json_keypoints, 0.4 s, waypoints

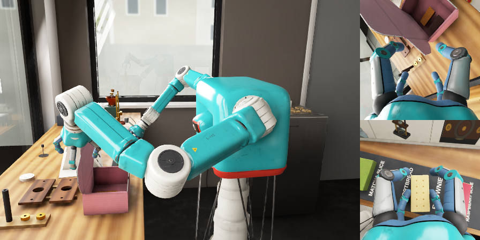R 454 -481 52, 67 17 -73, -32 -82 -48, 59, tips 0 -35 123, 34 0 123, 0 38 123, -37 0 123. L 550 187 257, 13 -56 -82, -99 2 -17, 83, tips 0 48 123, 48 0 123, 0 -48 123, -48 0 123. Base. Camera 354 1053 571, -12 -96 -24, -99 12 1
{"right": {"points": [373.6, -500.9, 138.9, 466.3, -448.4, 70.9, 441.1, -513.1, 32.8], "thumb": [0.0, -35.1, 123.0], "index": [34.4, 0.0, 122.9], "middle": [0.0, 37.5, 123.1], "ring": [-37.1, 0.0, 123.0]}, "left": {"points": [534.7, 254.1, 355.1, 499.5, 188.1, 248.1, 600.9, 186.2, 265.4], "thumb": [0.0, 48.2, 123.2], "index": [48.0, 0.0, 122.9], "middle": [0.0, -48.0, 122.9], "ring": [-48.0, 0.0, 122.9]}, "base": [0.0, 0.0, 0.000]}

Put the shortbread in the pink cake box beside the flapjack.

{"right": {"points": [377.9, -455.0, 203.1, 471.3, -406.4, 134.2, 445.8, -467.5, 98.0], "thumb": [0.0, -35.2, 123.2], "index": [35.1, 0.0, 123.1], "middle": [0.0, 32.9, 123.2], "ring": [-34.1, 0.0, 123.0]}, "left": {"points": [534.3, 254.6, 355.3, 498.9, 188.5, 248.2, 600.8, 186.5, 265.7], "thumb": [0.0, 48.5, 123.2], "index": [48.4, 0.0, 122.9], "middle": [0.0, -48.4, 122.9], "ring": [-48.4, 0.0, 122.9]}}
